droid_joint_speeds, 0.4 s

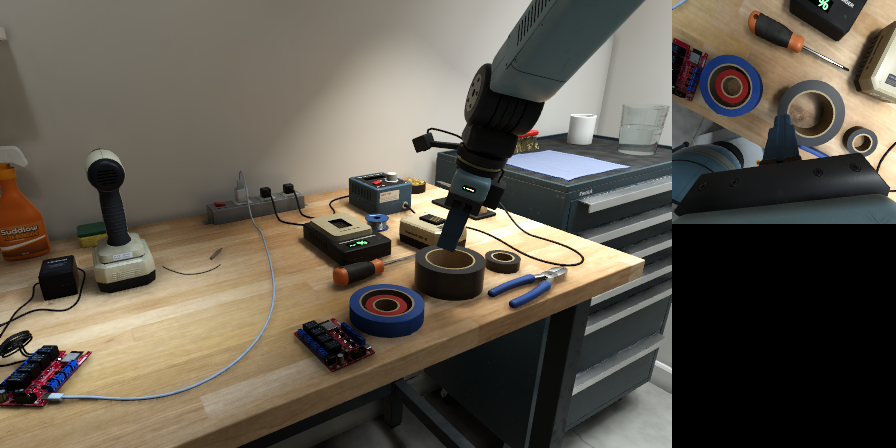R joints -56 20 -26 111 29 43 107, 639 379 98, 7 26 -96, 99 -9 4, 0. Camera -40 363 381, 90 26 -36, 27 -96 -2

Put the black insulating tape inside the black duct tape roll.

[0.61, 0.01, 0.13, 0.07, 0.75, -0.14, -0.59, 1.00]
